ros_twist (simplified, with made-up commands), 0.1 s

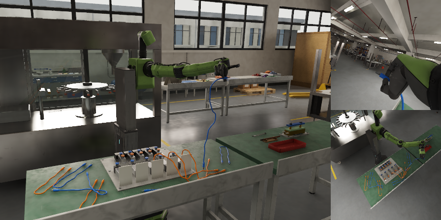R 128 -885 1445, -40 -58 -71, -70 -31 65, 0, tips 19 36 106, 19 56 108, 7 45 62, -10 43 55. Base. Camera -857 -1993 1629, 48 85 -24, 87 -49 1

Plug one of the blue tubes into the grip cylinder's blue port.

twist: {linear: {x: -0.004, y: -0.003, z: -0.001}, angular: {x: 0.00, y: 0.00, z: 0.00}}
gripper: {position: 0.000}
thumb: {thumb_x: 0.000, thumb_y: 0.000, thumb_z: 0.000}
index: {index_x: 0.000, index_y: 0.000, index_z: 0.000}
middle: {middle_x: 0.000, middle_y: 0.000, middle_z: 0.000}
ring: {ring_x: 0.000, ring_y: 0.000, ring_z: 0.000}
cmd_vel: {linear: {x: 0.123, y: -0.003}, angular: {z: -0.57}}
